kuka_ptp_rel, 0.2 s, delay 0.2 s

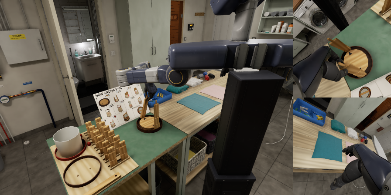R joints 54 66 -64 109 57 -87 23, 500 -199 1232, 0 0 -100, 95 30 0, 96, tips 15 -12 123, 21 106 124, 4 106 125, -13 107 122, -28 104 102. L joints 63 80 -93 76 95 -97 -124, 440 377 1104, 22 22 -95, 72 62 31, 1, tips 16 -34 124, 16 -56 126, 6 -45 63, -10 -43 56, -22 -42 51. Torso joints 791. Base. Camera -623 328 1645, 89 5 -45, 3 -100 -4

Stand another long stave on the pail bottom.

R: PTP_REL {A1 -0.09, A2 0.02, A3 -0.02, A4 -0.15, A5 -0.02, A6 0.05, A7 -0.03}
L: PTP_REL {A1 -1.69, A2 -0.14, A3 0.42, A4 -4.38, A5 1.31, A6 -1.85, A7 -2.46}
L: GRIP(0.2)
